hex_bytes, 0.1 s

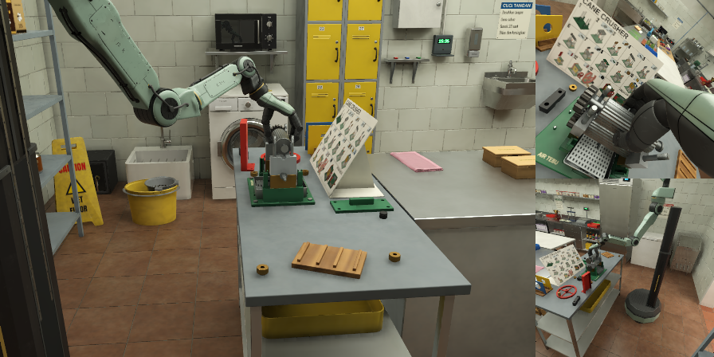R 39 410 1557, 0 100 1, 100 0 10, 49, tips 19 25 149, 28 94 150, 5 94 150, -16 94 145. Base. Camera 1460, 0 33 94, 100 0 0

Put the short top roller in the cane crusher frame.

7FB80485A800800800B3F800800800800800800800800800800800800800800800
